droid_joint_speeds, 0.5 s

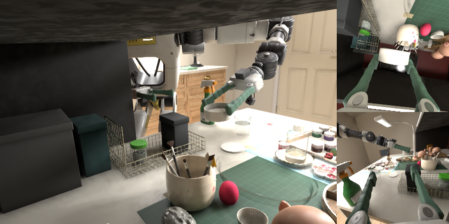R joints 70 16 -114 128 54 -26 -170, 327 165 183, 47 88 0, 88 -47 0, 106. L joints 98 89 -86 112 -8 17 -107, 599 402 205, 64 -65 -40, 70 71 -2, 82. Torso joints 366. Camera 1275 394 377, -94 -21 -27, -20 98 -5

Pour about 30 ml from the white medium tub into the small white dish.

[0.00, 0.00, 0.00, 0.00, 0.00, 0.00, 0.00, 0.14, 0.55, -0.37, -0.37, -0.43, -0.37, -0.32, 0.52, 0.44, -0.001]
